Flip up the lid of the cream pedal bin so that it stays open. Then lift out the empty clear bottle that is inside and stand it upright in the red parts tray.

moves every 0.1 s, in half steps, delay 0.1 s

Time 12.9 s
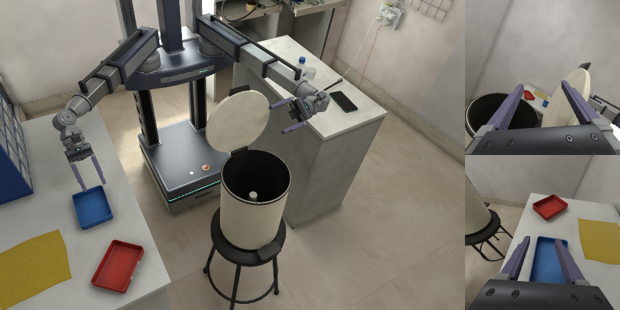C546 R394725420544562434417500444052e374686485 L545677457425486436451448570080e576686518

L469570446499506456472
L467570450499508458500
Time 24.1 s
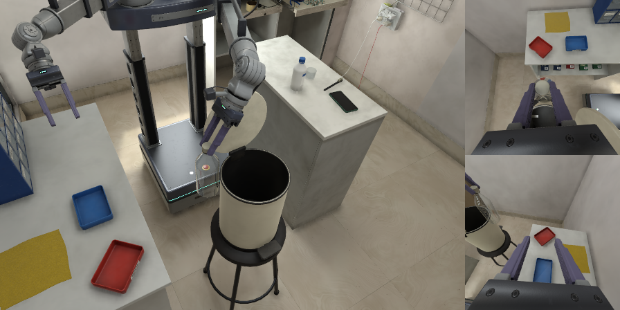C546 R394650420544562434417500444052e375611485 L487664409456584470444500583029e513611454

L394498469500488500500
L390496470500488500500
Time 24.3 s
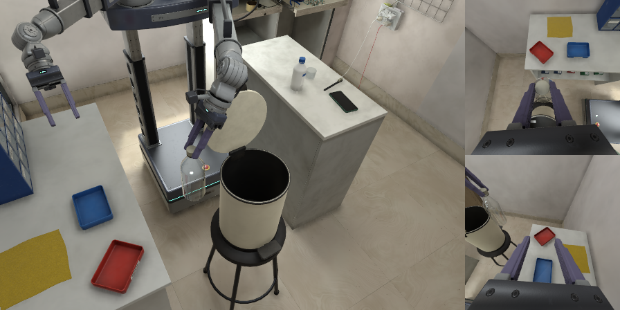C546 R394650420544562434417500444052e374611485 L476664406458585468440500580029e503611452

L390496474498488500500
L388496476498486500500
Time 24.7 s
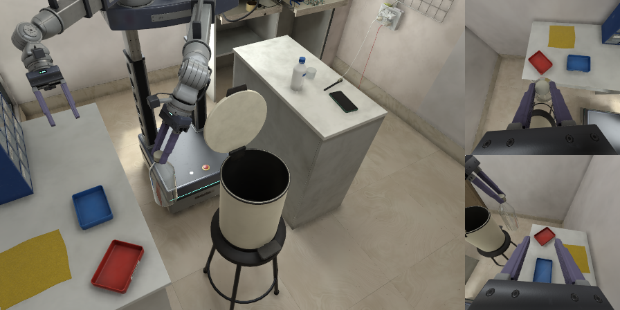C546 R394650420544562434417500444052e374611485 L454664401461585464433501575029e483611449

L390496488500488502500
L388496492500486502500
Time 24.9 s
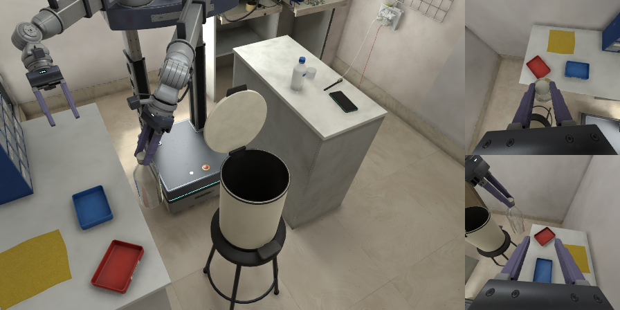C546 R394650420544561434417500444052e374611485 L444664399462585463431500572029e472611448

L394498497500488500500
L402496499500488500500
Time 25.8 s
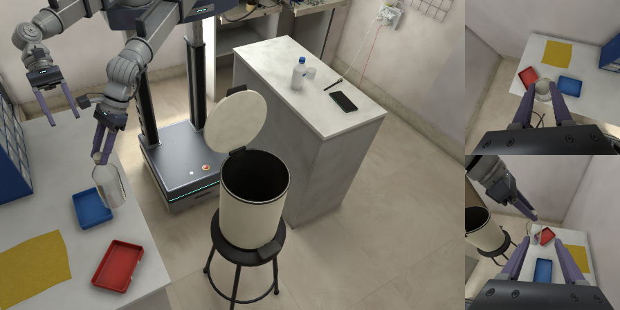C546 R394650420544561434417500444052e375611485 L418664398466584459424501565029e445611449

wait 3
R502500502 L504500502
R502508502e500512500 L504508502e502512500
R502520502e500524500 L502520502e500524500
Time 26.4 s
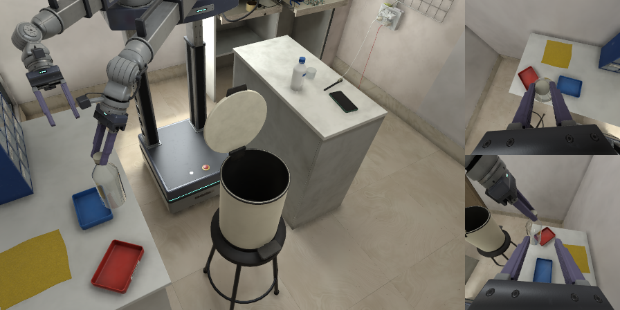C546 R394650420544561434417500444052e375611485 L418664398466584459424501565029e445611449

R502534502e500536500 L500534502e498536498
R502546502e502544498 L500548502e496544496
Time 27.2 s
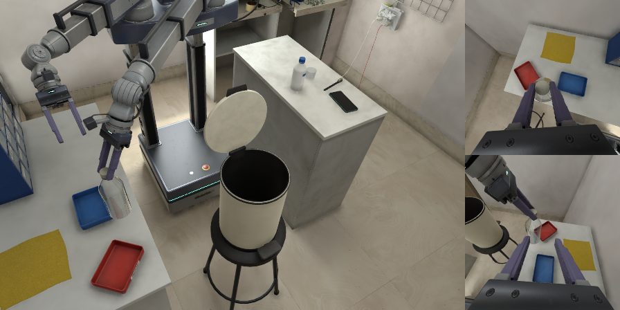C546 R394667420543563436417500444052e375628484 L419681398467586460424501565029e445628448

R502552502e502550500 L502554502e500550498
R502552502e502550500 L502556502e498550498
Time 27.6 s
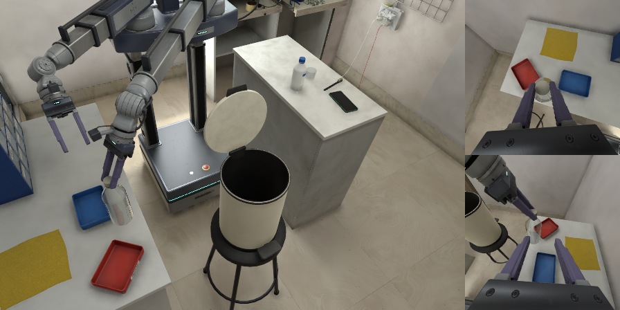C546 R394677420543563435417500444052e375638484 L419691398467585460424501565029e445638448

R500552502e500550500 L500554502e498550498
R500552502e500550500 L502554502e500550498
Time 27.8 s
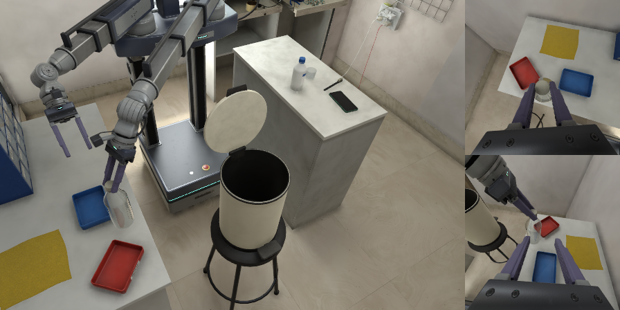C546 R394682420543563435417500444052e375643484 L418696398467585460424501565029e445643448

R500550502e500550500 L502552502e500550498
R502542502e500550504 L502544502e504550504
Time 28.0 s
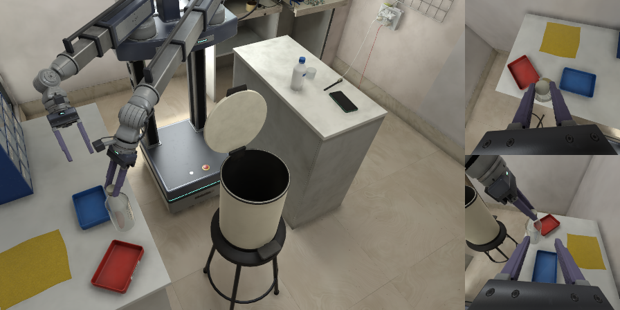C546 R394687420543563435417500444052e375648484 L418701398467585460424501565029e445648448

R502528502e498538504 L502532502e504538504
R502512502e500520502 Le502520502
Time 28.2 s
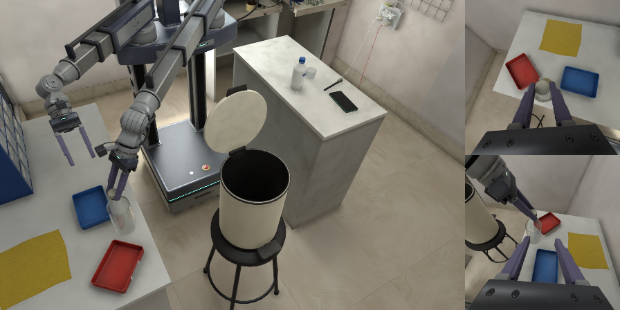C546 R394692420544562435417500444052e375653485 L418706398466585459424501565029e445653448

hold
hold
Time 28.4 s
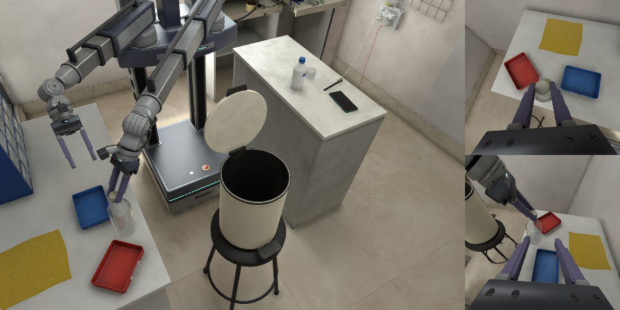C546 R394694420544561434417500444052e375655485 L419708398466584459424500565029e445655449

hold
hold
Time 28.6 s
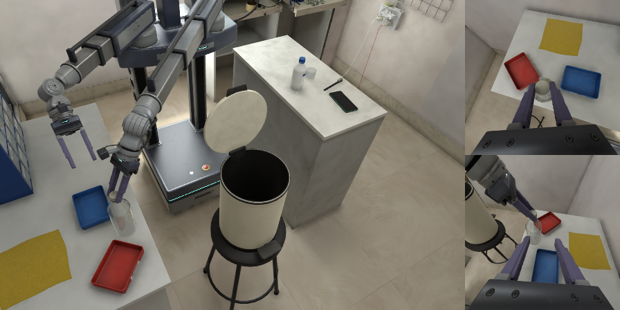C546 R394694420544561434417500444052e375655485 L419708398466584459424501565029e445655449

L502498502500500500523
hold
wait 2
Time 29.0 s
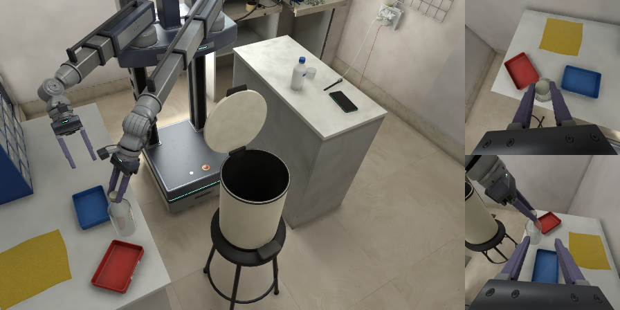C546 R394694420544561434417500444052e375655485 L419708398466585459424501565029e445655449

hold
hold
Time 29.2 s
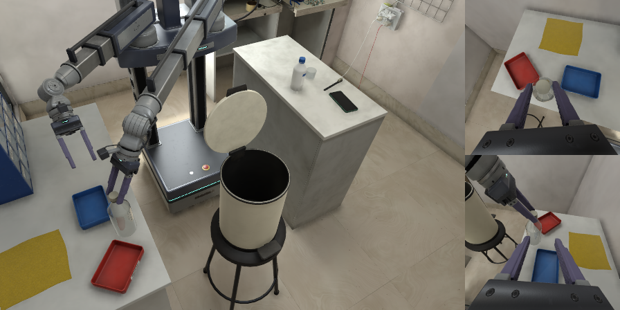C546 R394694420544561434417500444052e375655485 L419708398466585459424501565046e445655449

R506498496500502500500 L500492508498500504500
R518500482 L500484520492500508500
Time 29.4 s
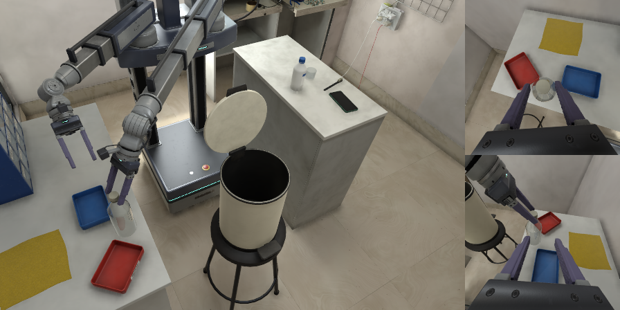C546 R394694420544561434417500444052e375655485 L419708398466585459424501565052e445655449

R539502463502504502500 L512474532486496512500
R559504445504504502500 L533466538480488514500
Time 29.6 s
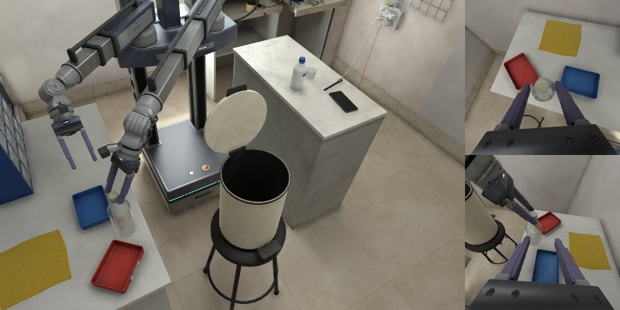C546 R395694418543562434416500445052e376655484 L418707399464583457424500565052e446655451

R573504435504504502500 L561460537478478516500
R579502433502504502500 L588460533478470514500
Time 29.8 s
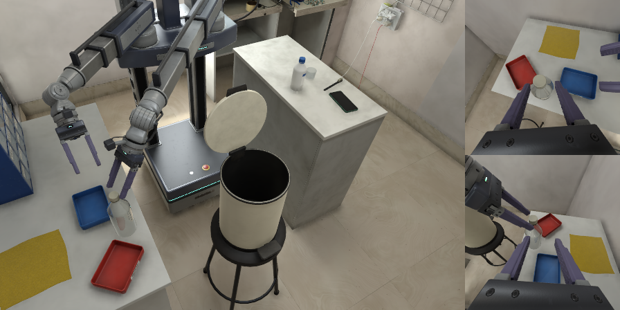C546 R400695413542563434416500446052e380655479 L421705403462579451422500562052e450655458

R577500439502504502500 L602462529480466512500
R571498449502504502500 L606462527482466510500
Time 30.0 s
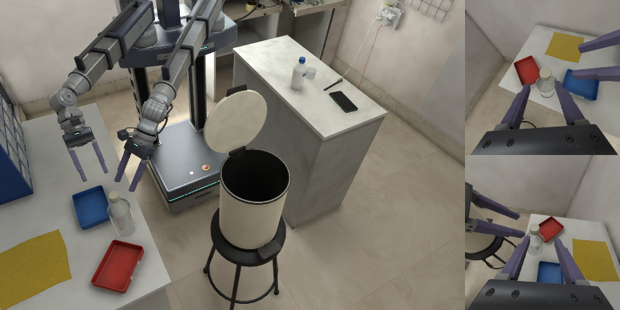C546 R408695407541564435415500447052e387655472 L428701406463573442416501554052e456655467

R559498459500504502500 L592464527482470510500
R546496471 L570470523486478508500
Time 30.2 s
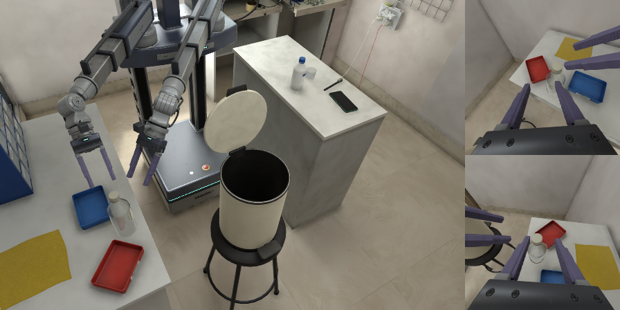C546 R415696401540564434414500449052e393655467 L439698408468568434410501544052e462655475

R530496480 L542482517490486506500
R516496490 L520490506496492502500
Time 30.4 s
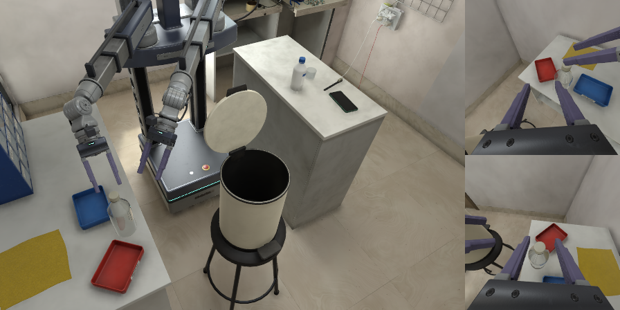C546 R419696398538564434414500450052e398655464 L446695411471563428407500537052e467655481

hold
hold
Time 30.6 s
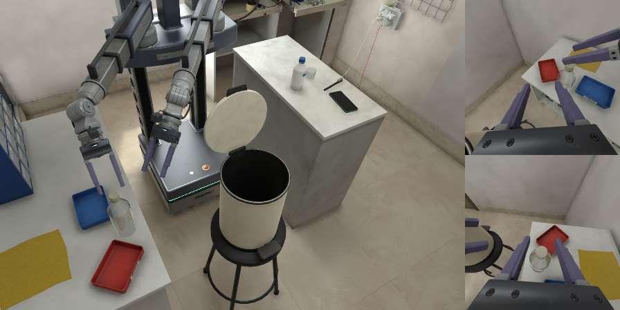C546 R421696396538564434414500450052e399655463 L448694411473562426406500534052e468655483

hold
hold
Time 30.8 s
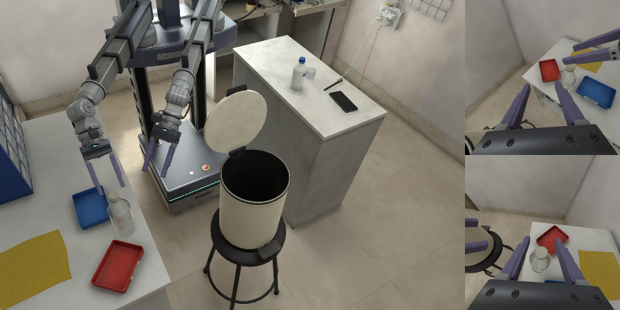C546 R421696396539564434414500449052e399655463 L448694411474562426406500534052e468655483

R502504502e500508502 L502506502e502508500
R502522502e500524502 L502522502e502524500
R502540502e500540500 L502540502e500540500
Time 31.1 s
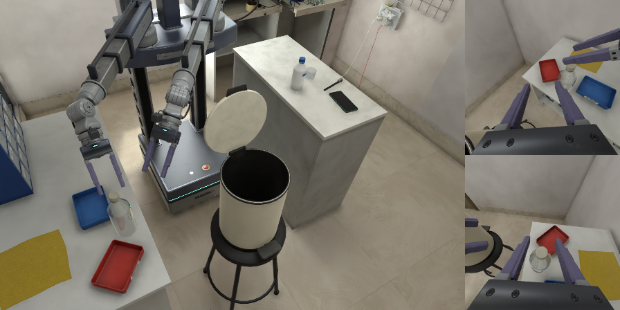C546 R421696396539564434414500449052e399655463 L448694411474562426406500534052e468655483

R500552502e502550498 L502552502e500550498
R500554502e502552498 L500554502e500552498
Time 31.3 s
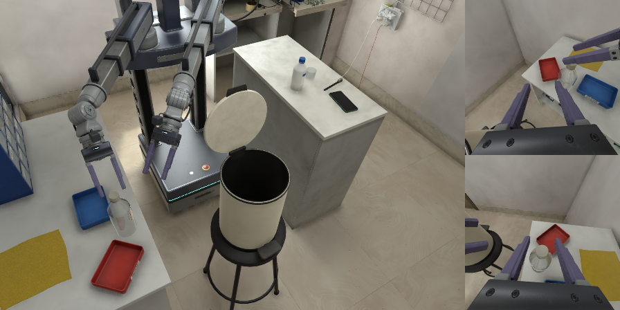C546 R421700396538564434414500449052e399659463 L449698411474562426406500534052e468659483

R502546502e500550502 L500546502e500550500
R502530502e500536502 L500532502e500536502
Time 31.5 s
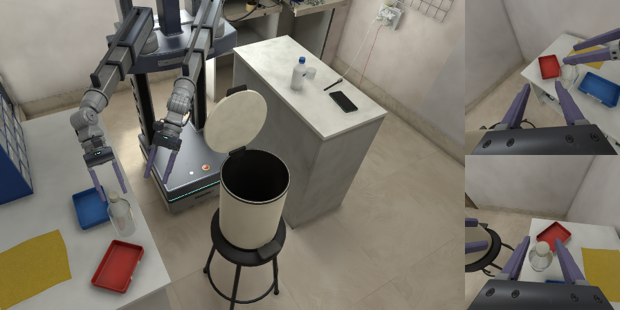C546 R421705396538565434414500450052e399664463 L449703411474562426406500534052e468664483

hold
hold
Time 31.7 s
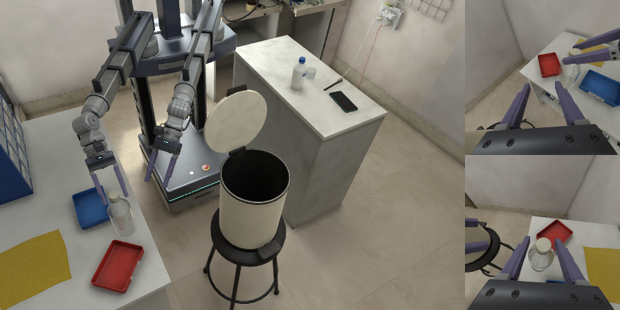C546 R421709396539564434414500449052e399669463 L448708411474562426406500534052e468669483

hold
R502496502500500500474 L502496502
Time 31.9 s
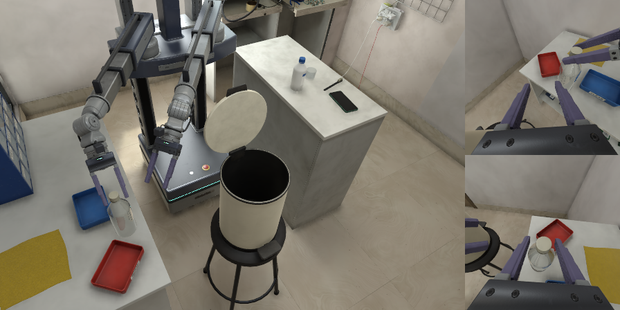C546 R421709396539564434414500449052e399669463 L448708411474562426406500534052e468669483

hold
hold
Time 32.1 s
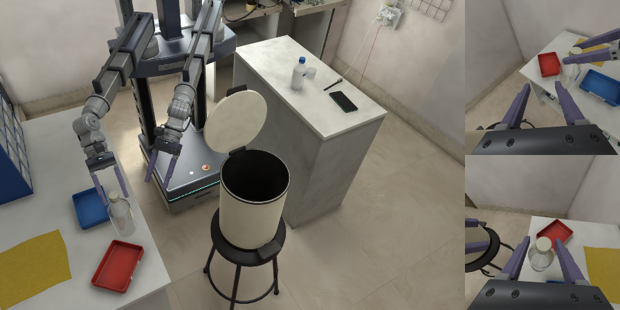C546 R421709396539564434414500449052e399669463 L448708411474562426406500534052e468669483

hold
hold
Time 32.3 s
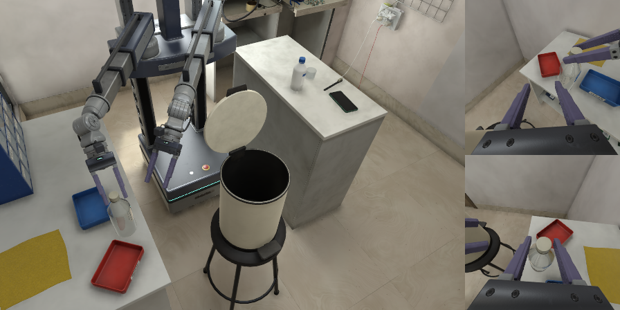C546 R421709396539564434414500449042e399669463 L448708411474562426406500534052e468669483

R500498502
hold
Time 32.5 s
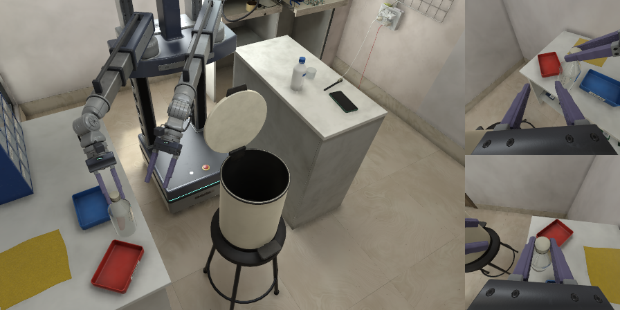C546 R421709396539564434414500449029e399669463 L448708411474562426406500534052e468669483

hold
R502498502500500500496
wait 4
R496486510494500496500
R490474518488500492500
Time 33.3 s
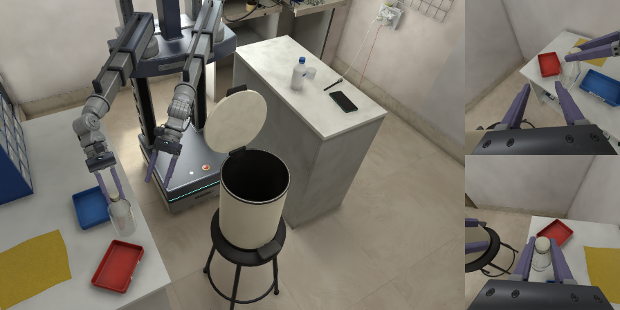C546 R421709396539564434414500450029e399669463 L448708411474562426406500534052e468669483

R482456526480502488500
R480444520474502486500
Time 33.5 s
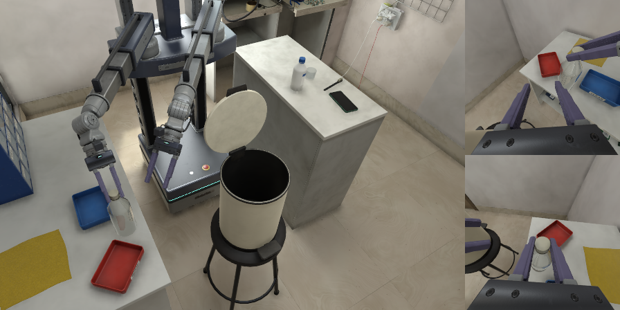C546 R420708398540561432414500450029e398669465 L448708411474562426406500534052e468669483

R482440486474500486500
R487448446478500488500
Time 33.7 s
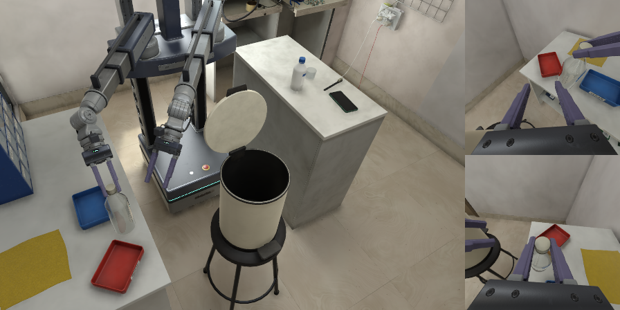C546 R418703400542554427413500450029e395669470 L448708411474562426406500534052e468669483

R497468410486500492500
R505484396
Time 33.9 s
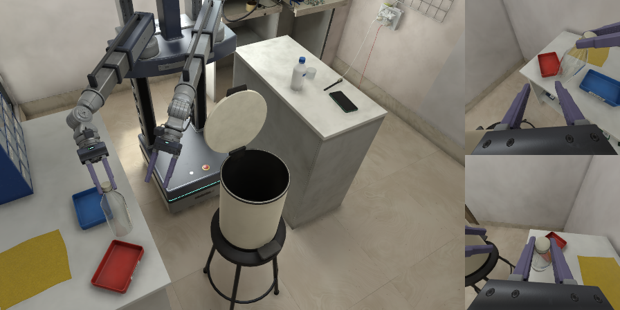C546 R417698396545546423413500450029e392669468 L448708412474562426406500534052e468669483

R509494398
R509500410500500502500
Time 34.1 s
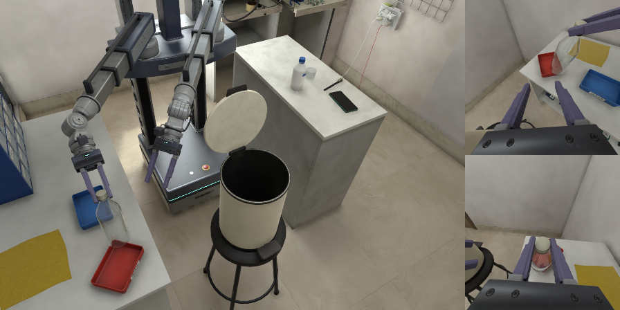C546 R417696385545544422413500450029e392669459 L448708411474562426406500534052e468669483

R507502432502500502500
R507502454
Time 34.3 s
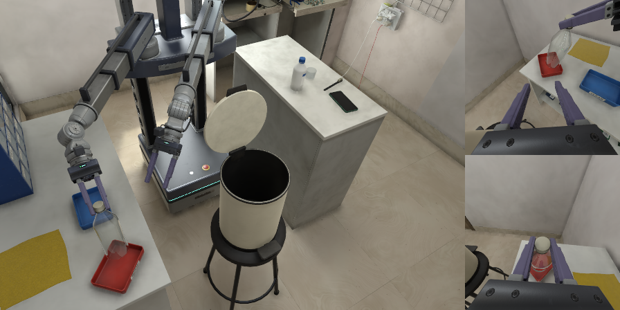C546 R418697376545544422413500450029e392669450 L448708411474562426406500534052e468669483

R504498478
hold
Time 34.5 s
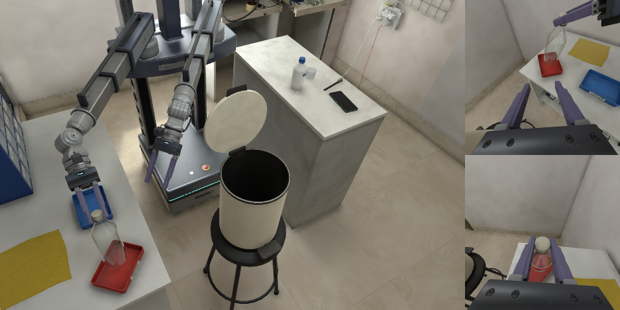C546 R418697371545545423413500450029e393669444 L448708411474562426406500534052e468669483

R502496502
hold
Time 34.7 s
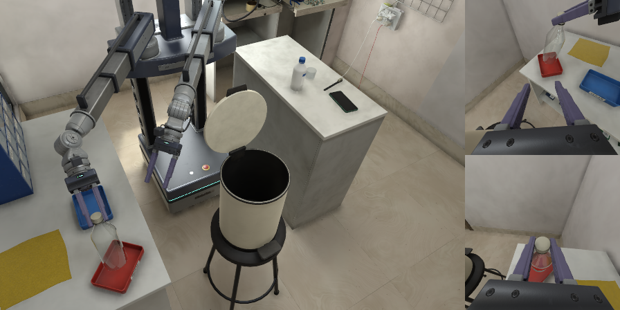C546 R418697369545545423413500450029e393669443 L448708411474562426406500534052e468669483

hold
hold
R506506496504500502500
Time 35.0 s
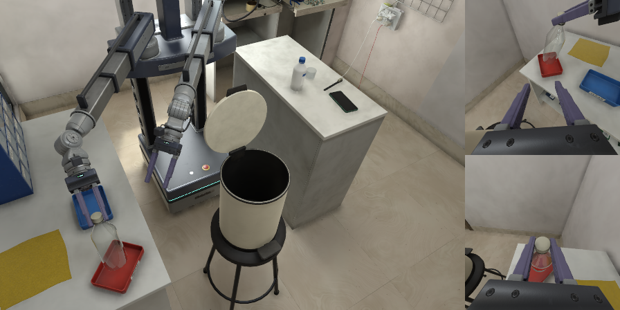C546 R418697370545545423413500450029e393669443 L448708411474562426406500534052e468669483

R510518488508500506500
R514528480514500508500
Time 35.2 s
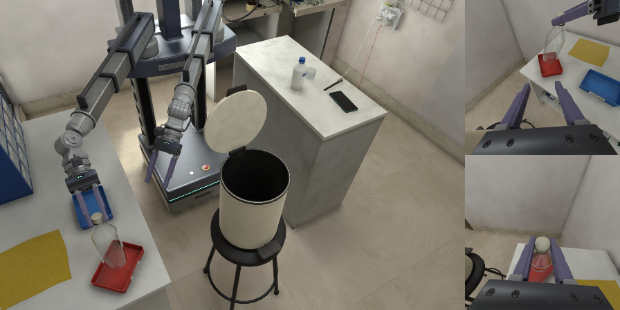C546 R419698369544546423413500450029e393669443 L448708411474562426406500534052e468669483

R516534476516500510500
R516532476516500510500
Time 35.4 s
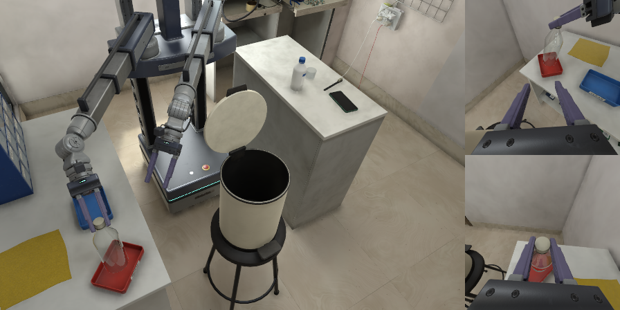C546 R420701367543551426413500450029e395669439 L448708411474562426406500534052e468669483

R514528478514500508500
R512520484512500506500
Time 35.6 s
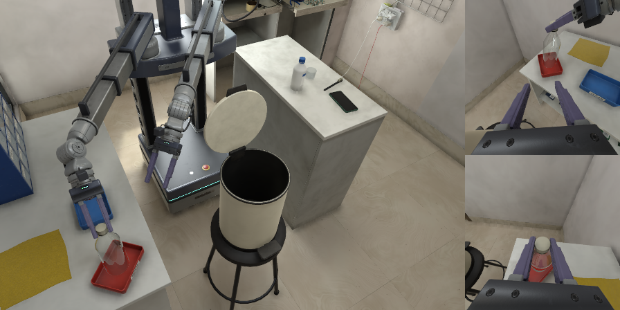C546 R422705364541557429413500450029e397669435 L448708411474562426406500534052e468669483

R510514490508500506500
R506508496506500504500
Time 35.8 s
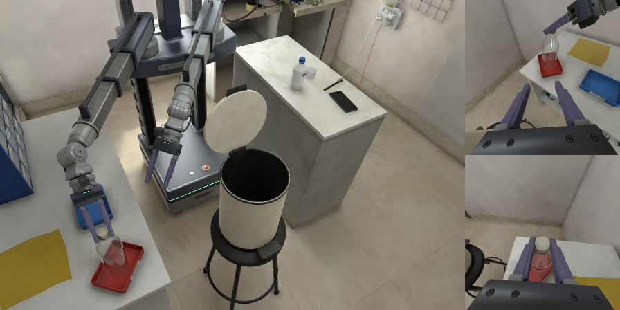C546 R422707362540560431413500450029e399669431 L448708411474562426406500534052e468669483

hold
R500496502500500500500
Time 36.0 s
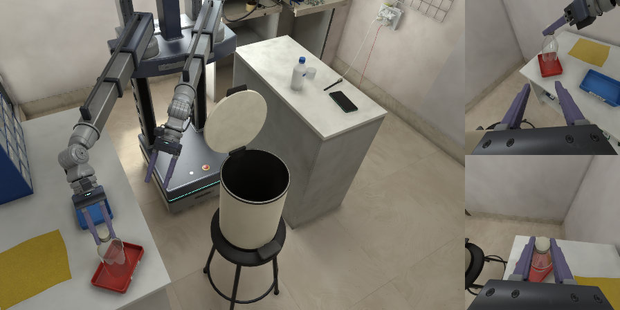C546 R423708362539562432413500450029e400669430 L448708411474562426406500534052e468669483

hold
hold
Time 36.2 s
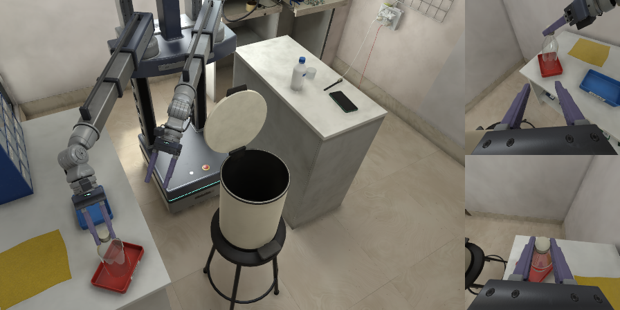C546 R423708362539562432413500450029e400669430 L448708411474562426406500534052e468669483

hold
R502496502500500500529
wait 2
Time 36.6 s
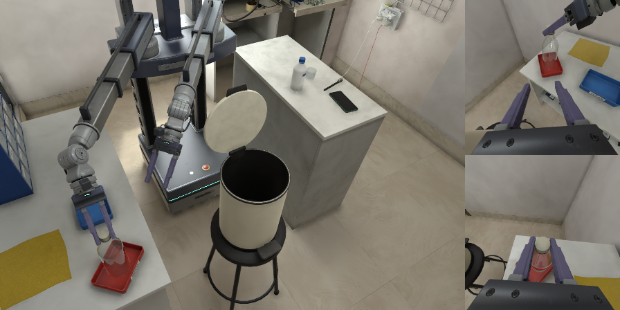C546 R423708362539562432413500450029e400669430 L448708411474562426406500534052e468669483

hold
hold
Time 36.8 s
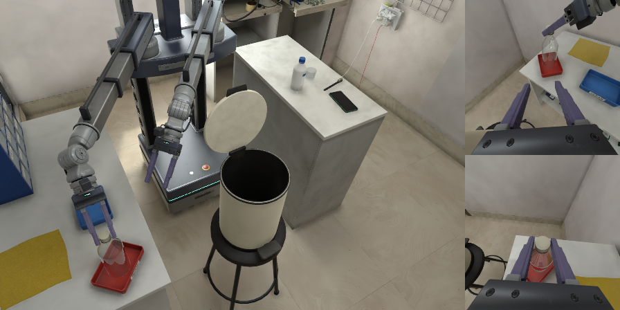C546 R423708362539562432413500450038e400669430 L448708411474562426406500534052e468669483

hold
hold
